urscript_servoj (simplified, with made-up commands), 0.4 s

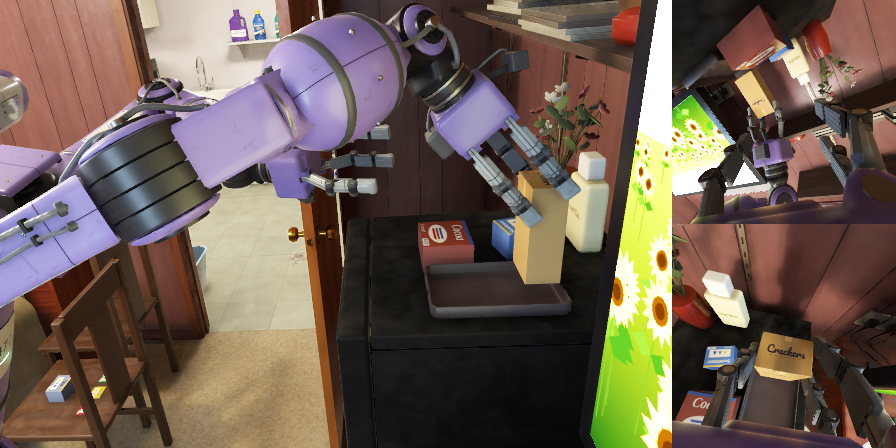R joints 135 34 -88 48 84 -74 -129, 837 -3 1309, 64 -6 -77, -11 -99 -1, 68. L joints 113 95 -87 134 -3 -42 92, 644 143 1310, 93 -36 1, 34 90 28, 94. Torso joints 471. Camera 576 -626 1565, 0 91 -41, 100 -4 -9
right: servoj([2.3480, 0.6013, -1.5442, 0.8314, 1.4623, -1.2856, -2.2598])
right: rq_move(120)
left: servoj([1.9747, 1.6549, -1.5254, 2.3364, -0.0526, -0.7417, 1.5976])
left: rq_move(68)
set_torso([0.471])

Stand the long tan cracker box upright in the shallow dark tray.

right: servoj([2.3528, 0.6222, -1.5975, 0.8969, 1.4691, -1.2472, -2.2081])
right: rq_move(126)
left: servoj([1.9821, 1.6584, -1.5233, 2.3388, -0.0437, -0.7414, 1.5917])
set_torso([0.469])
